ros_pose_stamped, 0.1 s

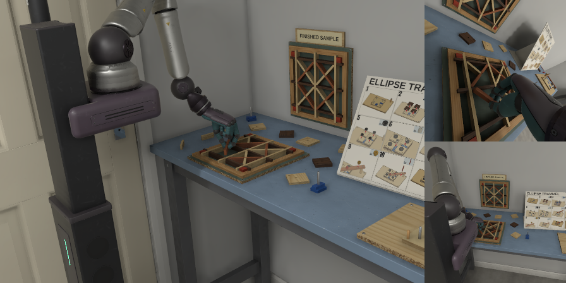R 417 4 929, 1 -8 -100, 75 -66 6, 2, tips 15 39 124, 24 56 125, 6 55 125, -10 42 56, -22 42 51. Base. Camera -475 -1225 1508, 53 78 -35, 81 -59 -8
pose: {position: {x: 0.4172, y: 0.0039, z: 0.9290}, orientation: {x: 0.911, y: 0.411, z: -0.009, w: 0.038}}
gripper: {position: 0.0016}
thumb: {thumb_x: 0.0152, thumb_y: 0.0388, thumb_z: 0.1243}
index: {index_x: 0.0236, index_y: 0.0558, index_z: 0.1252}
middle: {middle_x: 0.0059, middle_y: 0.0550, middle_z: 0.1253}
ring: {ring_x: -0.0097, ring_y: 0.0421, ring_z: 0.0560}
little: {little_x: -0.0218, little_y: 0.0417, little_z: 0.0508}
base: {forward: 0.0000, left: 0.0000, turn_left: 0.000}

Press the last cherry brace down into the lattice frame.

pose: {position: {x: 0.4178, y: 0.0041, z: 0.9233}, orientation: {x: 0.911, y: 0.411, z: -0.009, w: 0.039}}
gripper: {position: 0.0000}
thumb: {thumb_x: 0.0163, thumb_y: 0.0539, thumb_z: 0.1190}
index: {index_x: 0.0217, index_y: 0.0486, index_z: 0.1225}
middle: {middle_x: 0.0055, middle_y: 0.0473, middle_z: 0.1215}
ring: {ring_x: -0.0098, ring_y: 0.0423, ring_z: 0.0558}
little: {little_x: -0.0215, little_y: 0.0417, little_z: 0.0507}
